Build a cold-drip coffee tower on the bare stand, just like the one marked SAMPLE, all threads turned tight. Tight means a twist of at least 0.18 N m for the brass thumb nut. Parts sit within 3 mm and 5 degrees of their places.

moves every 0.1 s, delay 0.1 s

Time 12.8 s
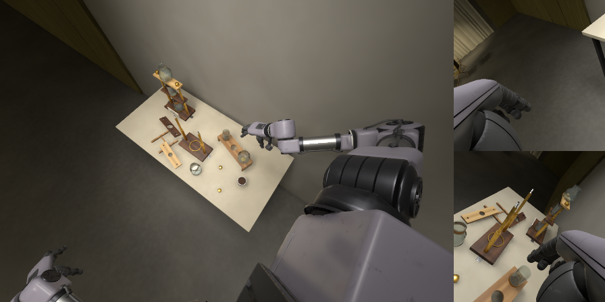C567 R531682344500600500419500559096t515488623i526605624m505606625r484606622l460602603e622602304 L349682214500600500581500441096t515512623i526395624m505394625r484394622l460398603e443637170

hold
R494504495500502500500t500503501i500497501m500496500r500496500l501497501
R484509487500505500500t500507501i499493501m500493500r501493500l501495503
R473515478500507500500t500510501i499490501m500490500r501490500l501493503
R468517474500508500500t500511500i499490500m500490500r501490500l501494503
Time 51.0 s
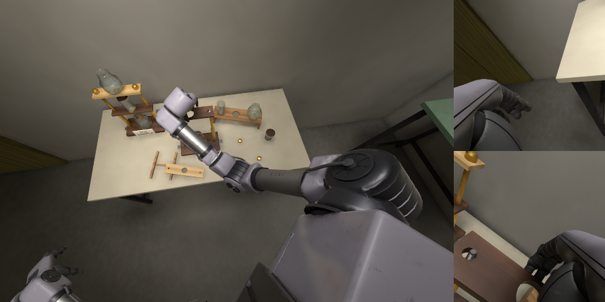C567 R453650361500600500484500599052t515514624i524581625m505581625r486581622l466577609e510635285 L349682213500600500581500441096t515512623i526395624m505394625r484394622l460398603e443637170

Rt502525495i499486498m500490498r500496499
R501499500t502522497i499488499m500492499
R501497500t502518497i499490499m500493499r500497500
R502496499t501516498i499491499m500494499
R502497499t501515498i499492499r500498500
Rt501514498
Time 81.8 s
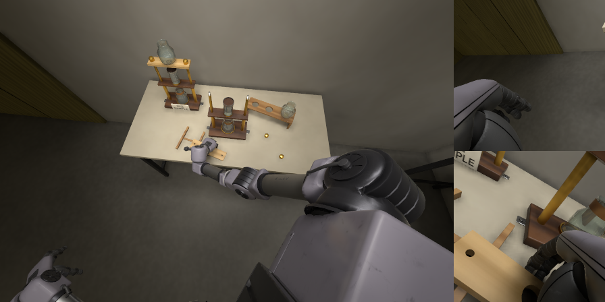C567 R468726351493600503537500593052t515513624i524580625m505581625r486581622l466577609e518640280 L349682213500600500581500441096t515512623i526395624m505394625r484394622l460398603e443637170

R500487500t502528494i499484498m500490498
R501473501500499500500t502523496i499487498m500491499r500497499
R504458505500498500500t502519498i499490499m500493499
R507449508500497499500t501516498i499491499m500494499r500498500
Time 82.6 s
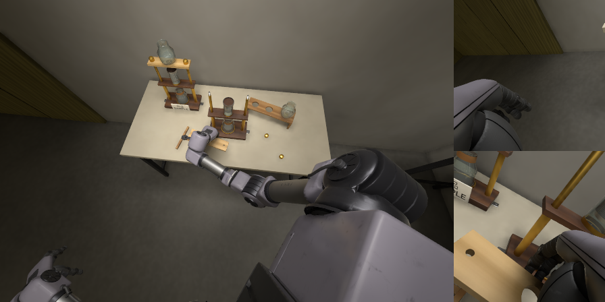C567 R472696354494600502532500595053t515512624i523580625m505580626r486580622l466574609e526645274 L349682213500600500581500441096t515512623i526395624m505394625r484394622l460398603e443637170

R509443510499495498500t501521497i499490499m500493499r500497500
R508442510499495498500t501522497i499489499
R508442510500495498500
R508444510500496498500t501521497r500497499
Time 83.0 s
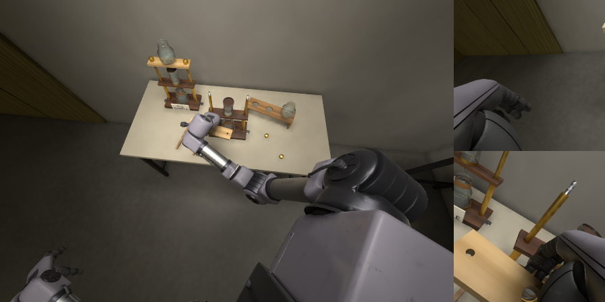C567 R475672358495600501526500597053t515512624i523580625m505580626r486580622l466574609e527645277 L349682213500600500581500441096t515512623i526395624m505394625r484394622l460398603e443637170

R509444511500496498500i499490499
R510444514499496498500t502520498
R515448521499495498500
R521457528500495499500
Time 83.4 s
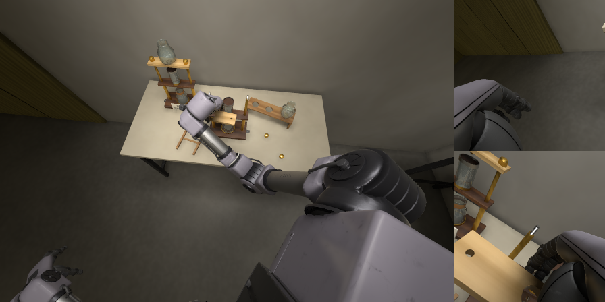C567 R480650363498600501520500598053t515512624i523580625m505580626r486580621l466574609e525642285 L349682213500600500581500441096t515512623i526395624m505394625r484394622l460398603e443637170

R528471537500496499500t501519497r500498500
R531484541499497498500t501518497i499491499
R531493542499497498500
R527498537500497499500
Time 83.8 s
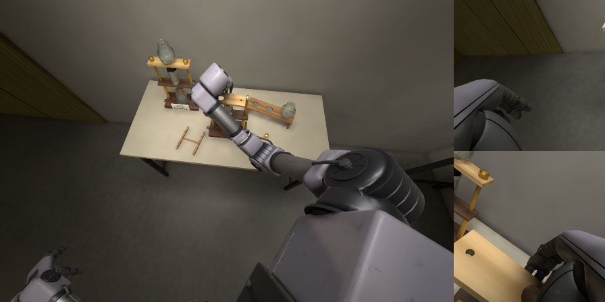C567 R491639378500600500514500599053t516512624i523580625m505580626r486580622l466574609e533637304 L349682213500600500581500441096t515512623i526395624m505394625r484394622l460398603e443637170

R520507526
R512512515
R505510506
hold
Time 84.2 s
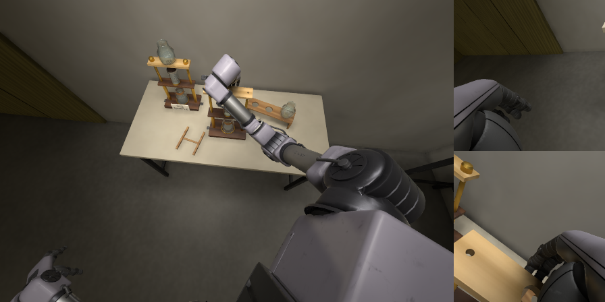C567 R498642388500600500512500599053t516512624i523580625m505580626r486580622l466574609e545634313 L349682213500600500581500441096t515512623i526395624m505394625r484394622l460398603e443637170

R500500501
hold
R499500500500499500500
R499501500501498500500
R499502501501497499500
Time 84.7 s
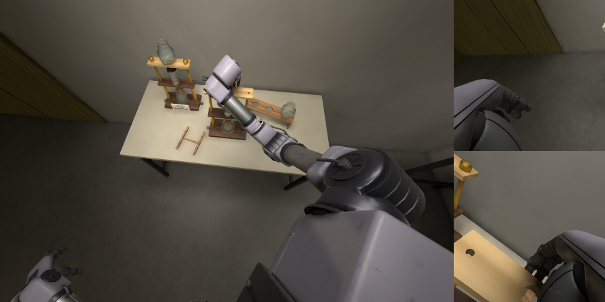C567 R498642388500600500511500599053t516512624i523580625m505580626r486580622l466574609e546634313 L349682213500600500581500441096t515512623i526395624m505394625r484394622l460398603e443637170

R499503501
hold
R500501500
hold
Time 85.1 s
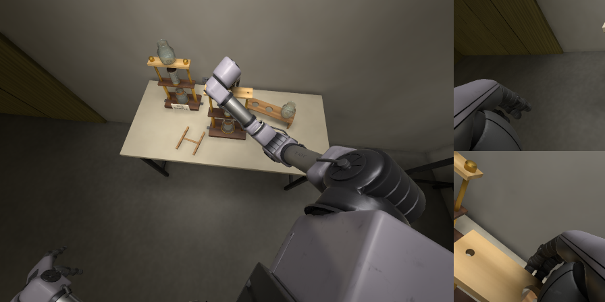C567 R498643388501600501509499600053t516512624i523580625m505580626r486580622l466574609e546635312 L349682213500600500581500441096t515512623i526395624m505394625r484394622l460398603e443637170

hold
R500500500
hold
R500501500
R501501499
R501502499
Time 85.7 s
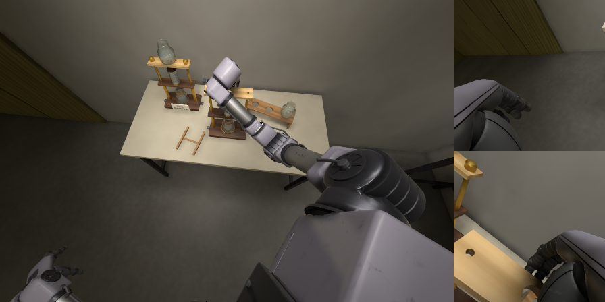C567 R498644388501600501509499600053t516512624i523580625m505580626r486580622l466574609e546635312 L349682213500600500581500441096t515512623i526395624m505394625r484394622l460398603e443637170

R500502500
R500503500
R500503500
R500503500
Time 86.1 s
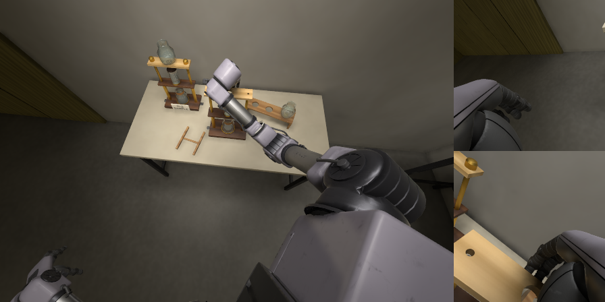C567 R498645388501600501509499600053t516512624i523580625m505580626r486580622l466574609e547635312 L349682213500600500581500441096t515512623i526395624m505394625r484394622l460398603e443637170

hold
hold
hold
R500503500t500518498i500491499
R500506500500501500500
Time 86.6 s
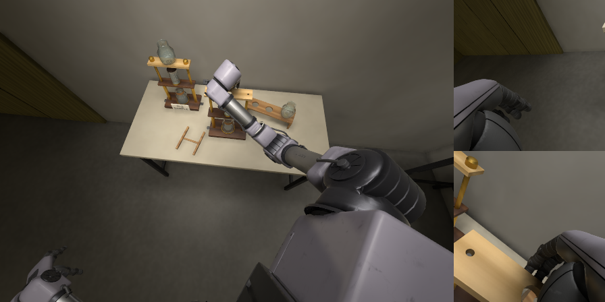C567 R498646388501600501509499600053t516512624i523580625m505580626r486580622l466574609e547635312 L349682213500600500581500441096t515512623i526395624m505394625r484394622l460398603e443637170

R500508500
R500508500
R500507500
R500506500
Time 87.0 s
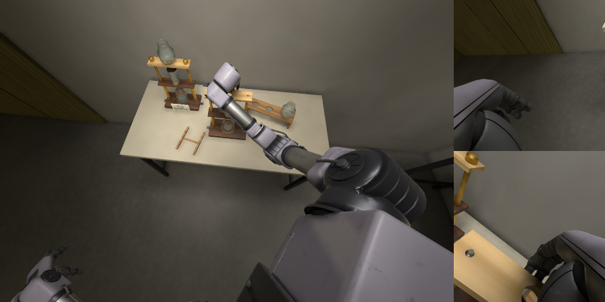C567 R498649388501600501509499600053t515512624i523580625m505580626r486580622l466574609e547636310 L349682213500600500581500441096t515512623i526395624m505394625r484394622l460398603e443637170

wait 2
R500500500
hold
Rt501514499i500493500m500495499r500498500
Rt500505500i500498500m500498500r500499500
R500499500t500499500i500501500m500501500r500501500
Rl500501500
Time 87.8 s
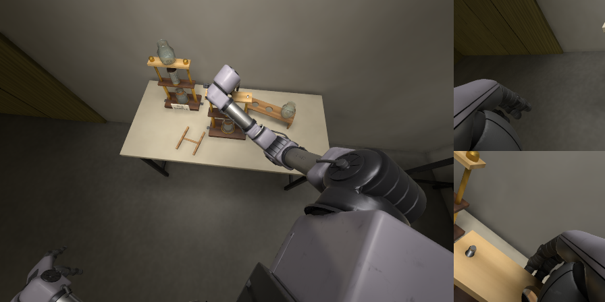C567 R498650388501600501509499600055t515511625i524581626m505581626r486581622l466574609e547637310 L349682214500600500581500441096t515512623i526395624m505394625r484394622l460398603e443637170

R500499500i500501500m500501500r500501500l500502500
Rt500499500i500501500m500501500r500502500
R500497500t500497500i500503500m500503500r500503500l499504500
R500488499500499500500t500494500i501506500m500506500r499506500l499506500
R502480495500498500500t500494500i501507500m500507500r499507500l498511500
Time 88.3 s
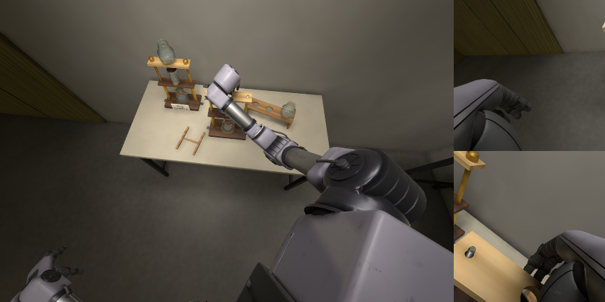C567 R498649388501600501509499600060t515508624i524584626m505584626r486584622l465578610e547637310 L349682213500600500581500441096t515512623i526395624m505394625r484394622l460398603e443637170

R507478480499495500500
R513484463499491500500
R517493451499490500500l499502499
R518502449500491500500
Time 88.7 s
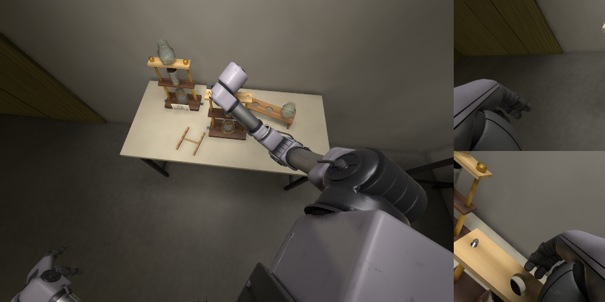C567 R502641378501600501500499600071t515503624i524590626m505589626r485590622l463588609e552637310 L349682214500600500581500441096t515512623i526395624m505394625r484394622l460398603e443637170

R515516452499492500500t500501500
R512530459499492500500
R515541470499492500500
R520546479499493500500
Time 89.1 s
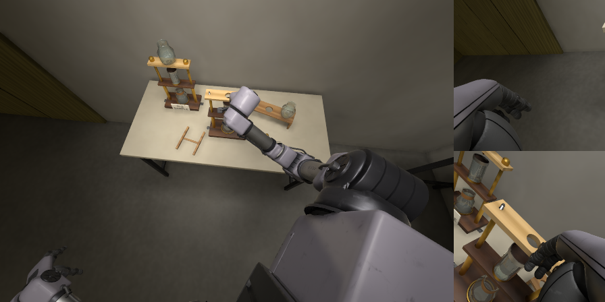C567 R507649360501600501489499599071t515504624i524590626m505590626r485590622l463589609e566643297 L349682213500600500581500441096t515512623i526395624m505394625r484394622l460398603e443637170

R527547489499494500500
R530545497499495501500
R534544503500496501500
R537541507500496500500
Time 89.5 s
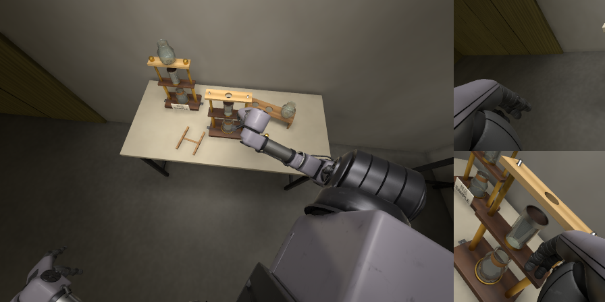C567 R518668356501600500480500598071t515504624i524590626m505590626r485590622l463589609e588640289 L349682213500600500581500441096t515512623i526395624m505394625r484394622l460398603e443637170

R539539509500496500500
R540539511500496501500
R540539512500496501500
R538538513500496501500
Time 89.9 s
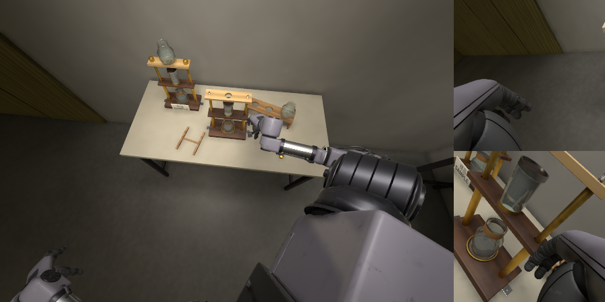C567 R534684360501600500475500597071t515504624i524590626m505590626r485590622l463589609e609626293 L349682214500600500581500441096t515512623i526395624m505394625r484394622l460398603e443637170

R538539516500496500500
R538538518500495500500
R537536522500494500500
R534534524500494500500
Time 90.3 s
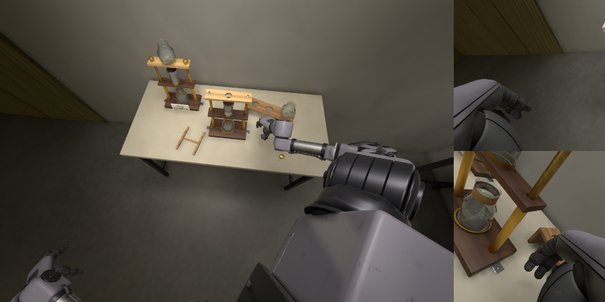C567 R550700366501600500468500595071t515504624i524590626m505590626r485590622l463589609e615619295 L349682213500600500581500441096t515512623i526395624m505394625r484394622l460398603e443637170

R529531523500494501500
R524529520501495501500
R516527513501497500500
R507523506
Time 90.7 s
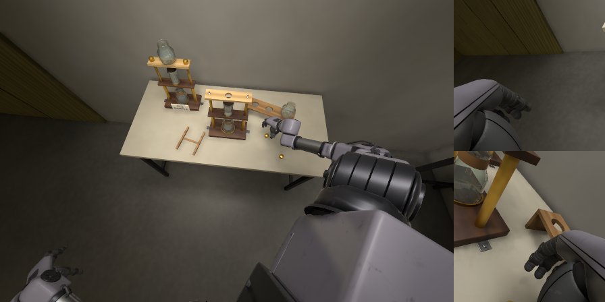C567 R562713376500600500460500592071t515504624i524590626m505590626r485590622l463589609e612622296 L349682214500600500581500441096t515512623i526395624m505394625r484394622l460398603e443637170

R501514501
R500506501
hold
hold
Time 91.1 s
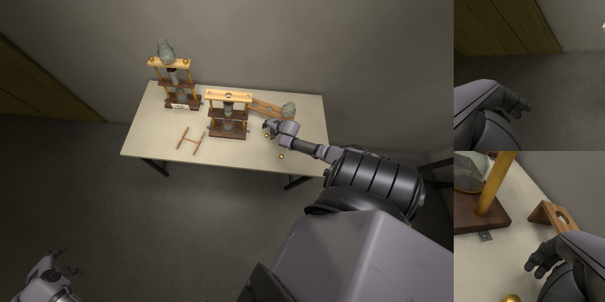C567 R562718376500600500460500592071t515504624i524590626m505590626r485590622l463589609e607627295 L349682213500600500581500441096t515512623i526395624m505394625r484394622l460398603e443637170

R500510500t500501500i500499500m500498500r500498500l501496501
R500520500t500505500i500496500m500495500r500495500l502492501
R499524500t500508500i499492500m500492500r501492500l502490501
R499519500t500511500i499490500m500490500r501490500l501495500
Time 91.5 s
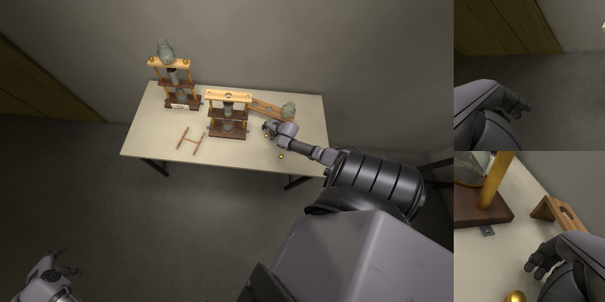C567 R562723376500600500460500592065t515507624i524587626m505586626r486587622l464583610e604630294 L349682213500600500581500441096t515512623i526395624m505394625r484394622l460398603e443637170

R500511500t500510500i499490500m500495499r500495500l501497500
Rt500503500i500496500m500494499r500495500l501497500
Rt500503500i500497500r500496500
Rt501505499i500496499m500498500
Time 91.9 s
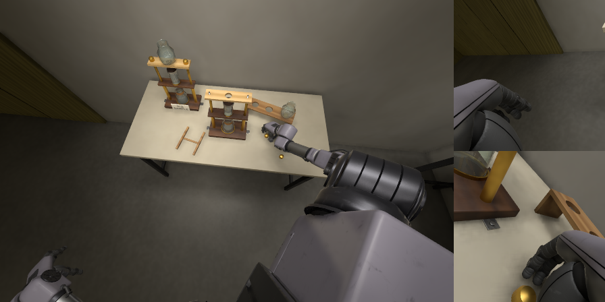C567 R562727377500600500460500592047t515516624i523577626m505577625r486578622l466578610e599633293 L349682214500600500581500441096t515512623i526395624m505394625r484394622l460398603e443637170

Rt501518497i499489498m500496499r501494500l501495500
Rt502528493i499484497m500493498r501494500l501494500
R500501500i499487498m500492499r501494500l501494500
Rt501514496i499490498m500493499r501494500l501494500
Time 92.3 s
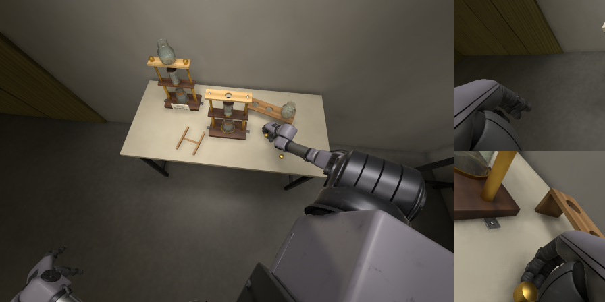C567 R562727376500600500460500592021t515533621i522568624m505571624r487571622l467572610e599633293 L349682213500600500581500441096t515512623i526395624m505394625r484394622l460398603e443637170

Rt502508498m500495500r501494500l501494500
Rt502509498i499488498m500496500r500495500l501495500
Rt502511497i499488497m500496500r500496500l501496500
Rt502513496i499488497
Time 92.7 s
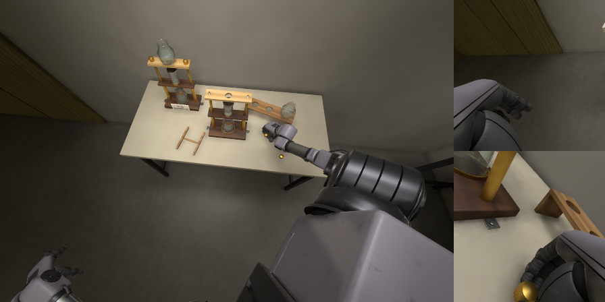C567 R562727377500600500460500592019t515532622i522567625m505567624r488564622l468565610e599633293 L349682214500600500581500441096t515512623i526395624m505394625r484394622l460398603e443637170

hold
Rt502515496i499488497m500497499r500498500l500498500
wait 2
Rt503515495i499486497m500495499r500499500l500499500
hold
R500499500
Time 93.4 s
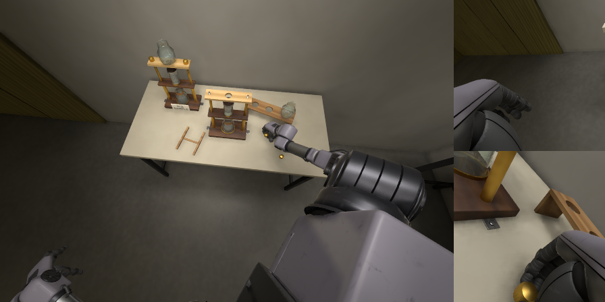C567 R562727377500600500460500592019t515533623i522566625m505566625r488561622l469562610e599633293 L349682214500600500581500441096t515512623i526395624m505394625r484394622l460398603e443637170

R499489499
R495476497
R484464493
R472459489
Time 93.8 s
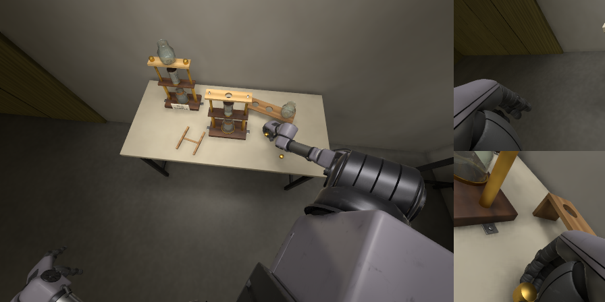C567 R561723376500600500460500592019t515532623i522566626m505565625r488561622l469561610e603630293 L349682213500600500581500441096t515512623i526395624m505394625r484394622l460398603e443637170

R464457485
R463458484
R464457484
R463457484
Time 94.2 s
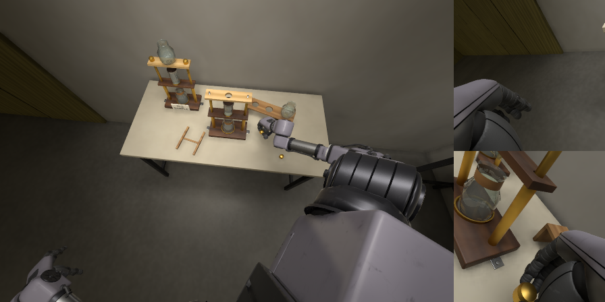C567 R549706371500600501460500592019t515532623i522566626m505565625r488561622l469561610e611624294 L349682213500600500581500441096t515512623i526395624m505394625r484394622l460398603e443637170

R464458484
R463457484
R463457484499499500500
R463458484499497500500
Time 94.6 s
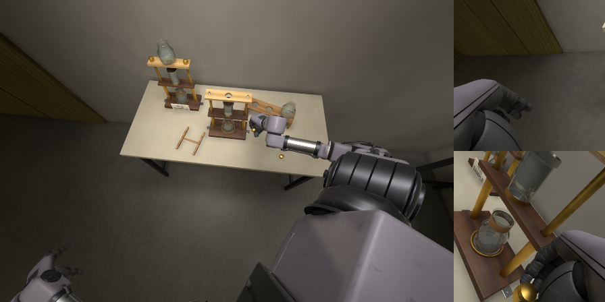C567 R534688364500600501460499592019t515532623i522566626m505565625r488561622l469561610e611622296 L349682213500600500581500441096t515512623i526395624m505394625r484394622l460398603e443637170

R465460485500491500500
R469464487500485500500
R472466488500482500500
R473467489499480500500
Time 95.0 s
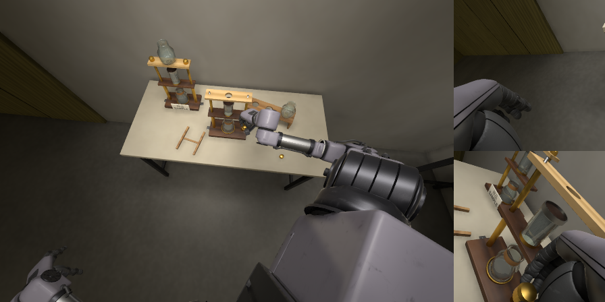C567 R520672357500600501450500587019t515532623i522566626m505565625r488561622l469561610e606625299 L349682213500600500581500441096t515512623i526395624m505394625r484394622l460398603e443637170

R474470489499480500500
R474470489500480500500
R475472490500481500500
R476473490499481501500
